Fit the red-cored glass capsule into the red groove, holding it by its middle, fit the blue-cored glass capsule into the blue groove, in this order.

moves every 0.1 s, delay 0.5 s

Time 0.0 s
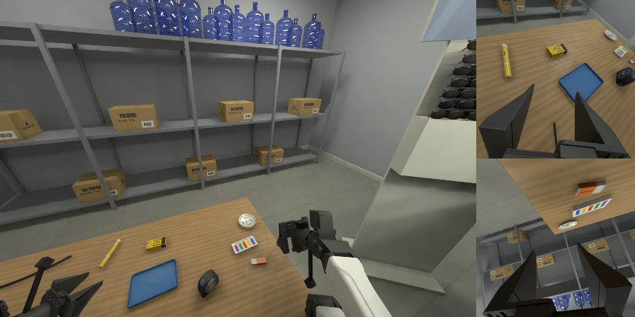C526 R547643356466556576407491465075 L384644320534559573592497460075

hold
R497498510501501499500
R492494524502502498500
R484492538502500497500
R475494547499496495487
R469500550496491494500
R467506549493489492486
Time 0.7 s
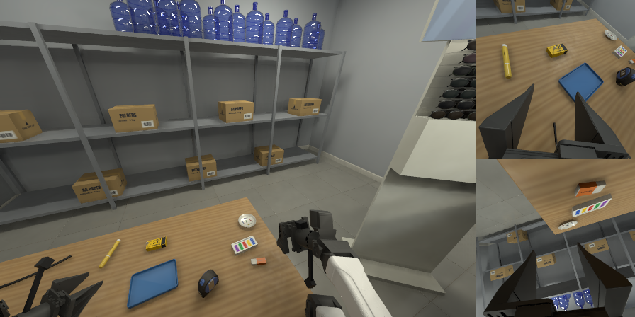C526 R547643356466556576407491465075 L384644320534559573592497460075

R467514546490488490500
R468516542489487489483
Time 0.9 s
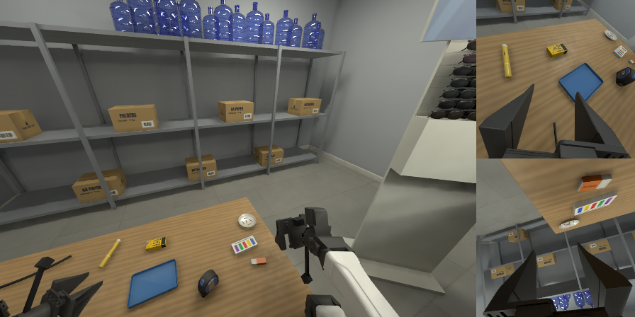C526 R545643359467556576406492466075 L384644320534559573592497460075

R472519537487486489500
R476520532486486488480
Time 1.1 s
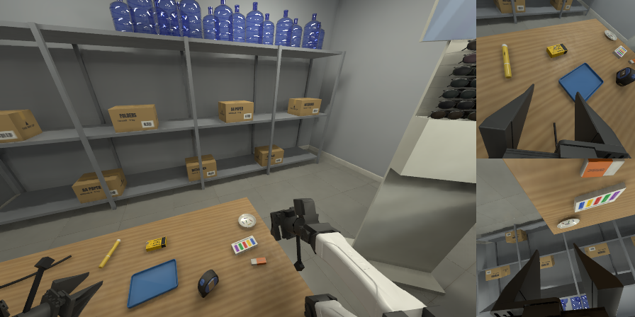C526 R539643370467559574408495462062 L384644320534559573592497460075

R479521527486486487500
R482519522487486488500
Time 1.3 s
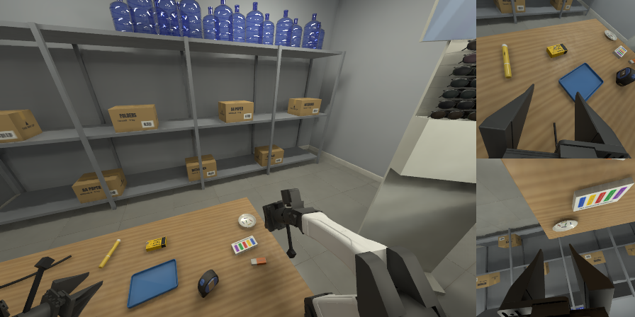C526 R533645379465565567411497455048 L384644320534559573592497460075

R486518519487486488500
R488516518489486488500
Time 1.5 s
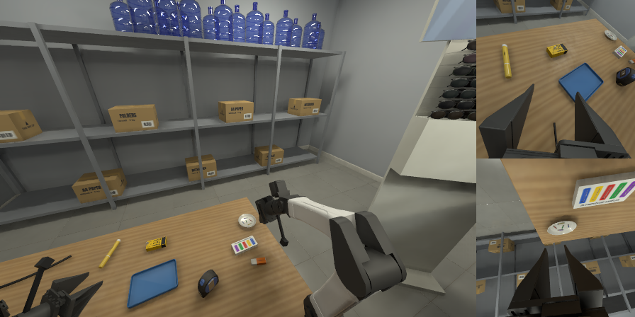C526 R526647388463572559415500448031 L384644320534559573592497460075

R490514514491488490500
R492512511494492493500
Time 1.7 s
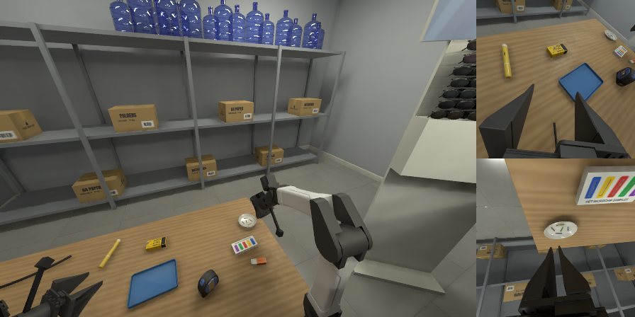C526 R522651394464579549420501440011 L384644320534559573592497460075

R495512507
R497514504
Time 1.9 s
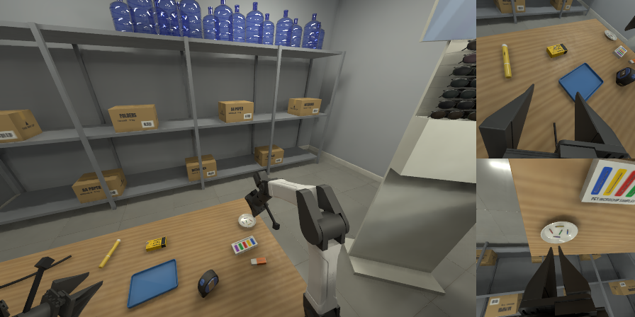C526 R519654399466585540426502433011 L384644320534559573592497460075

R499513501
R499510502500498499500
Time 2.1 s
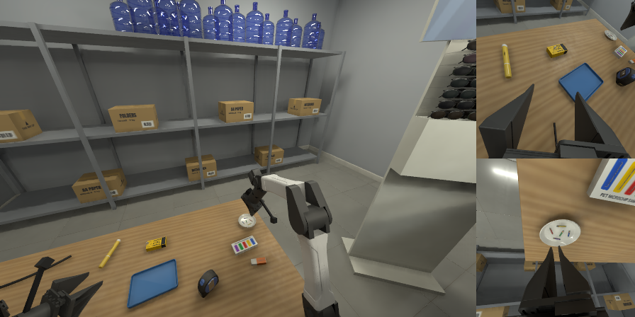C526 R516656403469590531433503426011 L384644320534559573592497460075

hold
hold
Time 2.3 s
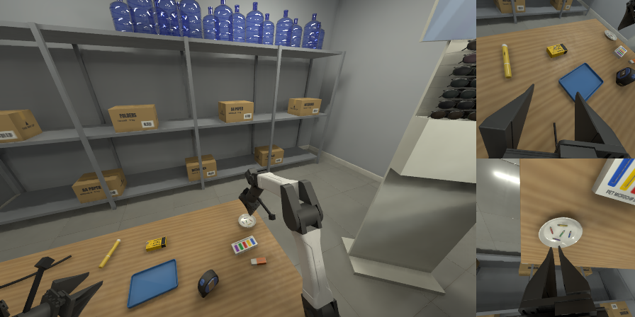C526 R515657404471592528435502424011 L384644320534559573592497460075

hold
R504514504499500498500
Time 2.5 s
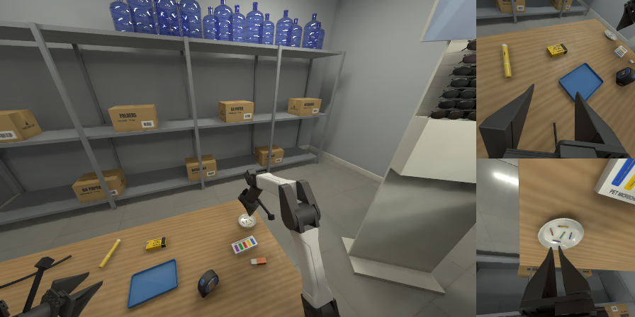C526 R515660405471592526436502423011 L384644320534559573592497460075

R506521507499501498500
R505525505
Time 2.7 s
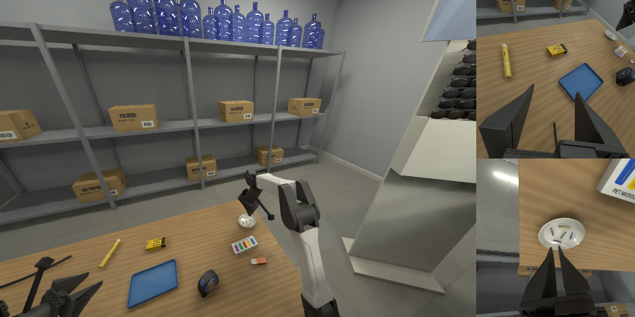C526 R514660405471592527436502423011 L384644320534559573592497460075

R505524503499500498500
R506521501
R506518500498501498500
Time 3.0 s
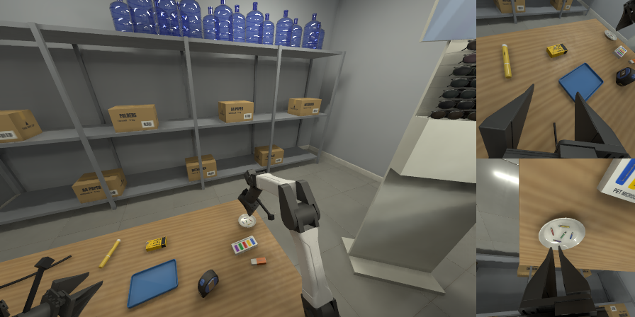C526 R515660406471592527436503423011 L384644320534559573592497460075

R506515498
R505513498
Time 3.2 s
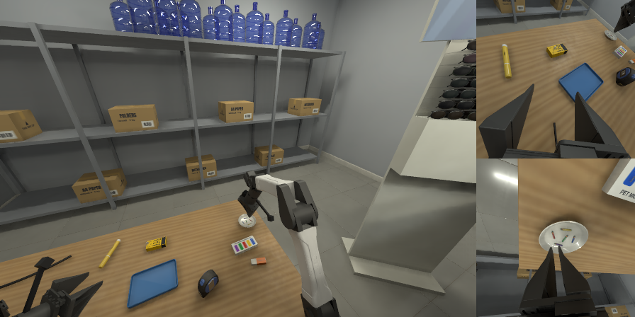C526 R515663406472592526436502423011 L384644320534559573592497460075

hold
hold
